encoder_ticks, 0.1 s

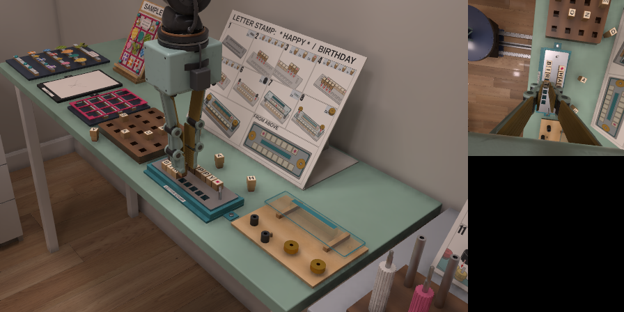R joints 17 47 103 0 31 -107, 777 -229 82, 0 0 -100, 100 -1 0, 16. Torso joints 146. Camera 269 -940 615, 57 64 -52, 76 -65 4
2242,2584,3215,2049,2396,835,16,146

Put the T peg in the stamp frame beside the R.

2243,2589,3214,2050,2392,835,12,146
